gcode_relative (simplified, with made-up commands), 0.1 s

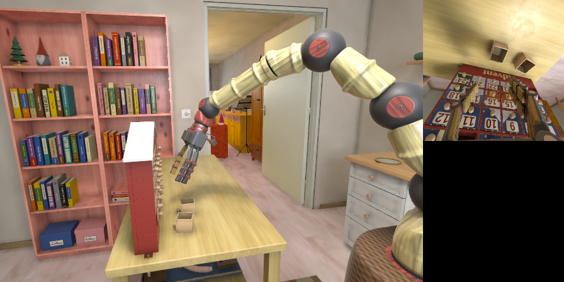R 621 -459 162, 47 10 -88, -29 95 -5, 78. Base. Camera 650 369 448, -19 -96 -19, -98 20 -2

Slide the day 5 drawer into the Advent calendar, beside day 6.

G91 G1 X-3.3 Y7.3 Z-2.7 A-0.1 B1.4 C7.0 S78.4
